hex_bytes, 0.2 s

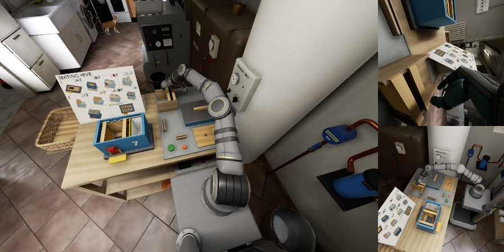R -143 543 681, -14 82 56, -97 0 -24, 11, tips 13 23 104, 13 56 106, 5 37 62. Base. Camera 695, 0 82 58, 100 0 0

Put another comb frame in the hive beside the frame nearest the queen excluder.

8517FC87280980080BD548047E8801800800800800800800800800800
